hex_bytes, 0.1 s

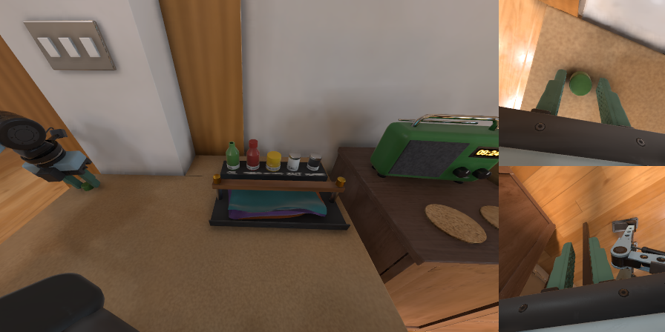R 437 316 -153, 0 100 1, -37 1 -93, 20. L -504 360 372, -2 97 23, 100 0 10, 40. Base. Head 22 38. Camera 378, 0 62 79, 100 0 0

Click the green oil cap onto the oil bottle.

800800800800800800D1C80580380D800800800A37800800800800800
